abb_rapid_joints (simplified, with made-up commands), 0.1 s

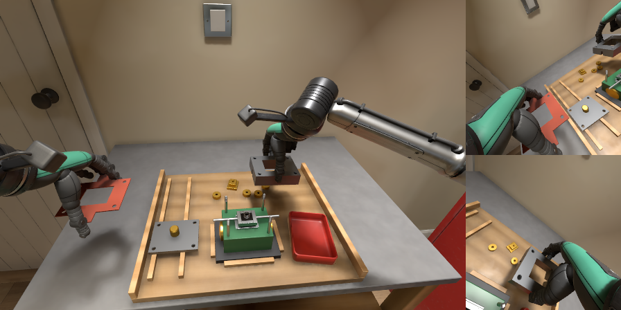R joints 82 46 -69 103 53 -80 54, 579 -147 153, -1 1 -100, 100 1 -1, 73, tips 15 2 125, 24 91 126, 6 91 126, -10 43 56, -22 42 51. L joints 59 78 -45 133 64 -62 52, 467 201 178, 8 -20 -98, -99 12 -11, 96, tips 16 15 122, 21 -101 126, 4 -115 123, -12 -114 118, -28 -100 105. Torso joints 235. Base. Camera 153 -8 484, 82 -8 -57, -9 -100 1
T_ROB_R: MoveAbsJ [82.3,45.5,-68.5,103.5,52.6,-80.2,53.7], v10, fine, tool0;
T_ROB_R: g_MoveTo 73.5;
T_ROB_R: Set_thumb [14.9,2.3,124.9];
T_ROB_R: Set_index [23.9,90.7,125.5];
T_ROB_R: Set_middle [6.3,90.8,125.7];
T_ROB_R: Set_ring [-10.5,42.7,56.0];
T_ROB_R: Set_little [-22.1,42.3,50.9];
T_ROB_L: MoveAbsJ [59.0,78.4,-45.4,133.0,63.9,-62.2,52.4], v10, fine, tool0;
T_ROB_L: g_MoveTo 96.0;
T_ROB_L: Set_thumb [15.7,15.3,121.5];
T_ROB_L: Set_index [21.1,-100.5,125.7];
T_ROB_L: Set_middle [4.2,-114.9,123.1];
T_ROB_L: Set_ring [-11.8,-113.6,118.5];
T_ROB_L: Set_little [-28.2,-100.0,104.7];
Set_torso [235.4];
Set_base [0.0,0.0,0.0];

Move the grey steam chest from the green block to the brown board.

T_ROB_R: MoveAbsJ [80.6,45.1,-69.3,95.1,51.9,-73.5,48.1], v400, fine, tool0;
T_ROB_R: g_MoveTo 58.3;
T_ROB_R: Set_thumb [17.1,45.4,118.1];
T_ROB_R: Set_index [22.4,67.6,124.4];
T_ROB_R: Set_middle [5.8,69.0,122.1];
T_ROB_R: Set_ring [-10.2,42.5,56.2];
T_ROB_R: Set_little [-21.7,42.3,50.7];
T_ROB_L: MoveAbsJ [58.9,78.6,-45.5,133.2,63.9,-62.0,52.5], v10, fine, tool0;
T_ROB_L: g_MoveTo 93.6;
T_ROB_L: Set_thumb [11.7,5.9,123.3];
T_ROB_L: Set_index [21.3,-96.0,126.8];
T_ROB_L: Set_middle [4.6,-103.6,125.4];
T_ROB_L: Set_ring [-10.7,-103.5,121.5];
T_ROB_L: Set_little [-28.2,-100.1,104.8];
Set_base [-0.1,0.0,0.0];
